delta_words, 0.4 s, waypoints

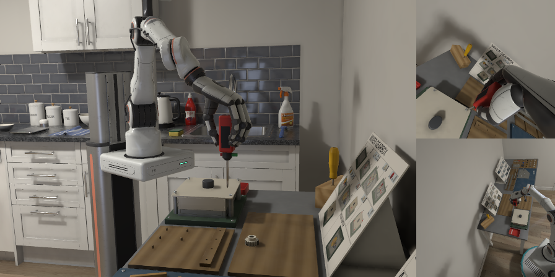R 50 219 1231, 3 100 -2, 98 -3 -21, 35, tips 22 39 176, 30 96 178, 5 95 179, -17 88 173, -39 91 155. Base. Camera 471, 0 17 99, 100 2 0

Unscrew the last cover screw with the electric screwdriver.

R right 5 up 1 near 1 tipnear 1 tipright 1 close 15t504537487i499476493m501486495r500501500 B500500500
